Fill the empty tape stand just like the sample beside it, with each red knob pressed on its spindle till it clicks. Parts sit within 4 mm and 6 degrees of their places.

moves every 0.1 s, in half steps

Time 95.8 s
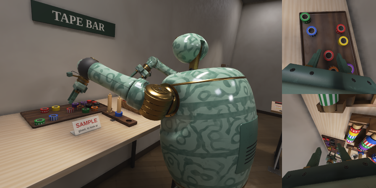C513 R484541535430568479567553448052e584535524 L400569463457587476451500587051e446514407

L500512502
L501528504
L501548506
L501556506
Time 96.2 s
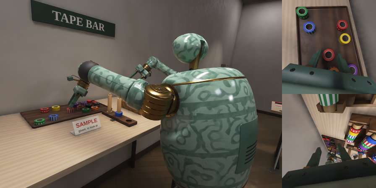C513 R484541535430568479567553448052e584535524 L400577464457587475451500587051e446518409

L501548504
L500530500
L502514498
L502504500500500500486
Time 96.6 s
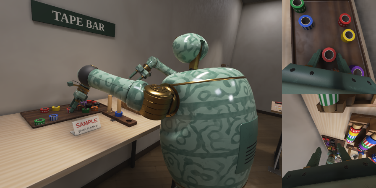C513 R484541535430568479567553448052e584535524 L400583464457587475451500587051e445522410

L502498500
hold
L500496498
hold
hold
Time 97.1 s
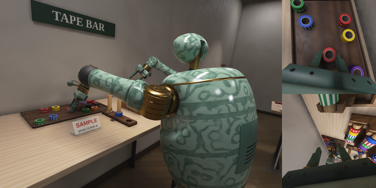C513 R484541535430568479567553448052e584535524 L400582464457587475451500587041e446522410

hold
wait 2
L502482500
L504464499
L524442497
